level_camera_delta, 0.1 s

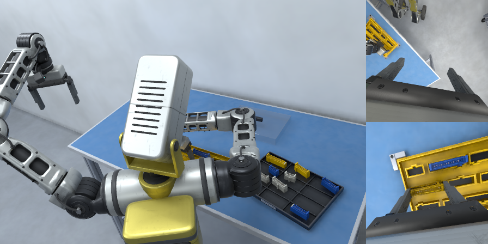R -151 890 1023, 15 97 19, 81 -1 -59, 79. L -501 487 902, 0 100 0, -100 0 -3, 110. Base. Camera 927, -10 57 81, 99 17 0

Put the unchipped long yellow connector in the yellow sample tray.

R499502498499500501515 L500500500 B500500500
